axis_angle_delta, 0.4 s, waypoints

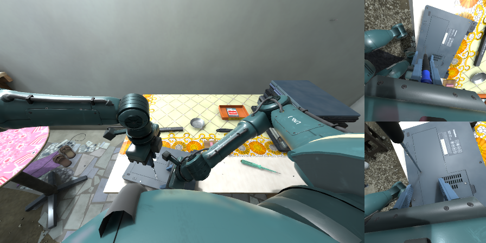R 316 -34 39, 33 47 -82, 82 -57 1, 66. L 334 0 191, 0 1 -100, 84 -55 0, 17. Base. Head -20 45. Camera 105 -28 573, 67 -24 -71, -34 -94 0

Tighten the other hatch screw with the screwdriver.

right position: 0.1 0.0 -0.3; rotation: -0.87 -0.39 -0.30 0.5; gripper: 6.6
left position: -0.1 0.2 -0.3; rotation: -0.01 0.00 -1.00 18.8; gripper: 0.0
base: 0.0 0.0 0.0
